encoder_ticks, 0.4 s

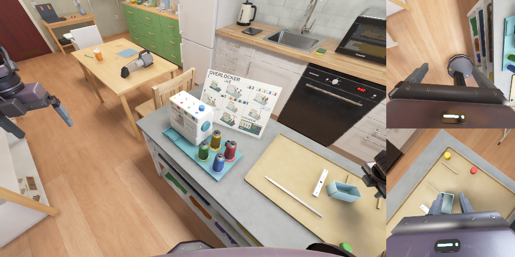R joints 72 100 -98 88 -62 -24 -4, 281 -703 142, -5 -46 -88, -99 12 0, 40. L joints -24 138 20 96 -74 43 138, 466 382 397, -4 0 -100, 29 -96 -1, 110. Torso joints 817. Base. Head -6 48. Camera 132 -9 726, 66 -6 -75, -10 -100 0
2862,3181,937,3051,1343,1775,2002,40,1780,3620,2273,3144,1211,2532,3615,110,817,0,0,2048,1985,2599

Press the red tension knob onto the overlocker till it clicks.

2814,3169,887,2886,1386,1873,2073,40,1779,3621,2273,3143,1211,2533,3614,110,817,0,0,2048,1985,2599
